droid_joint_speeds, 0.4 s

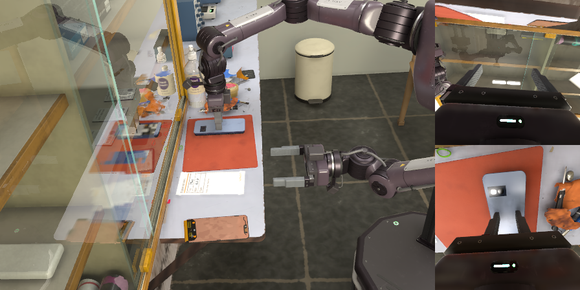R joints 116 82 -128 70 -80 7 122, 398 -614 777, -1 0 -100, -69 -72 1, 34. L joints 80 -3 -128 85 45 -45 -100, 514 -254 857, 72 -70 -1, 70 72 0, 110. Torso joints 592. Camera 1150 343 1555, -50 -65 -58, -75 66 -9

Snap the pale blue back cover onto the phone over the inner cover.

[0.03, 0.03, 0.02, 0.03, -0.04, -0.04, 0.00, 0.69, 0.00, 0.00, -0.01, 0.01, 0.02, -0.01, -0.01, 0.00, 0.002]
